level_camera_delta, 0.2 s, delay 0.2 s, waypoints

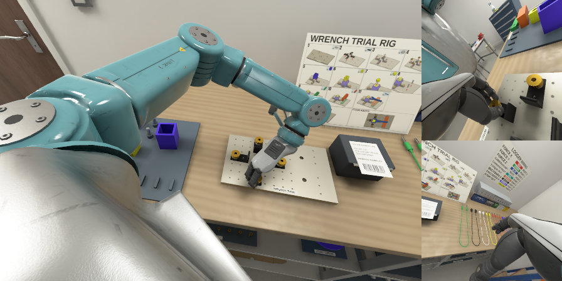R 548 173 21, 0 100 1, 76 0 64, 96, tips 15 -12 123, 21 106 124, 4 106 125. L 132 480 273, -4 100 -3, 74 5 67, 17, tips 22 -32 124, 24 -63 125, 5 -63 124. Base. Head 50 50. Camera 517, 0 76 65, 100 0 0

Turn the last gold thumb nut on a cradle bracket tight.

R499500500500500500500t500500500m500500500 L500499498499490500505t501503500i500497500m499497500 B500500500 E499500
